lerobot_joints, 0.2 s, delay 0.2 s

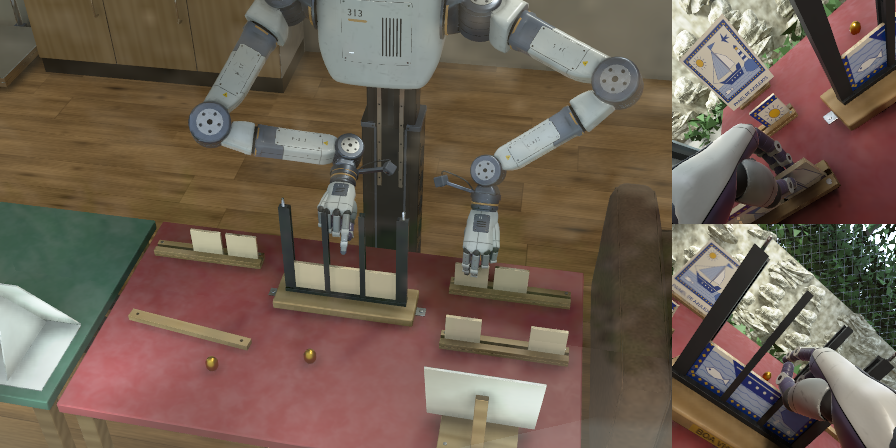R joints 52 25 -108 116 -22 -94 104, 450 -20 129, 50 2 -87, 87 4 50, 0, tips 33 78 95, 29 110 121, 5 41 64, -10 37 59, -22 37 54. L joints 71 64 -122 123 6 -54 100, 414 268 75, -1 0 -100, -100 0 1, 3, tips 15 -38 125, 24 -55 126, 6 -56 126, -10 -40 63, -21 -39 57. Torso joints 823. Base. Camera 1880 337 1419, -74 -19 -64, -22 97 -4
{"right_j1.pos": 52.2, "right_j2.pos": 24.7, "right_j3.pos": -108.5, "right_j4.pos": 116.2, "right_j5.pos": -22.4, "right_j6.pos": -94.4, "right_j7.pos": 104.2, "right_grip.pos": 0, "right_thumb_x.pos": 32.8, "right_thumb_y.pos": 78.2, "right_thumb_z.pos": 94.6, "right_index_x.pos": 28.8, "right_index_y.pos": 109.8, "right_index_z.pos": 121.0, "right_middle_x.pos": 5.0, "right_middle_y.pos": 40.5, "right_middle_z.pos": 63.6, "right_ring_x.pos": -9.7, "right_ring_y.pos": 37.2, "right_ring_z.pos": 58.9, "right_little_x.pos": -21.9, "right_little_y.pos": 37.3, "right_little_z.pos": 54.2, "left_j1.pos": 71.2, "left_j2.pos": 64.4, "left_j3.pos": -122.4, "left_j4.pos": 122.6, "left_j5.pos": 5.8, "left_j6.pos": -54.0, "left_j7.pos": 100.1, "left_grip.pos": 3, "left_thumb_x.pos": 14.6, "left_thumb_y.pos": -37.9, "left_thumb_z.pos": 124.7, "left_index_x.pos": 23.6, "left_index_y.pos": -55.5, "left_index_z.pos": 126.0, "left_middle_x.pos": 6.0, "left_middle_y.pos": -55.6, "left_middle_z.pos": 125.8, "left_ring_x.pos": -9.7, "left_ring_y.pos": -40.2, "left_ring_z.pos": 63.3, "left_little_x.pos": -20.8, "left_little_y.pos": -39.0, "left_little_z.pos": 57.0, "t1.pos": 822.6, "forward.pos": 0.0, "left.pos": 0.0, "turn_left.pos": 0.0}

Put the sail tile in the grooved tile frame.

{"right_j1.pos": 52.2, "right_j2.pos": 24.7, "right_j3.pos": -108.5, "right_j4.pos": 116.3, "right_j5.pos": -22.4, "right_j6.pos": -94.5, "right_j7.pos": 104.2, "right_grip.pos": 0, "right_thumb_x.pos": 33.5, "right_thumb_y.pos": 77.7, "right_thumb_z.pos": 95.2, "right_index_x.pos": 28.5, "right_index_y.pos": 110.5, "right_index_z.pos": 121.2, "right_middle_x.pos": 5.1, "right_middle_y.pos": 40.6, "right_middle_z.pos": 63.5, "right_ring_x.pos": -9.8, "right_ring_y.pos": 37.3, "right_ring_z.pos": 58.8, "right_little_x.pos": -21.7, "right_little_y.pos": 37.3, "right_little_z.pos": 54.1, "left_j1.pos": 72.0, "left_j2.pos": 65.1, "left_j3.pos": -122.2, "left_j4.pos": 123.7, "left_j5.pos": 6.7, "left_j6.pos": -54.4, "left_j7.pos": 99.2, "left_grip.pos": 0, "left_thumb_x.pos": 15.7, "left_thumb_y.pos": -47.5, "left_thumb_z.pos": 121.9, "left_index_x.pos": 22.6, "left_index_y.pos": -50.7, "left_index_z.pos": 124.4, "left_middle_x.pos": 5.7, "left_middle_y.pos": -50.7, "left_middle_z.pos": 123.6, "left_ring_x.pos": -9.7, "left_ring_y.pos": -40.1, "left_ring_z.pos": 59.5, "left_little_x.pos": -19.9, "left_little_y.pos": -39.0, "left_little_z.pos": 54.3, "t1.pos": 822.6, "forward.pos": 0.0, "left.pos": 0.0, "turn_left.pos": 0.0}
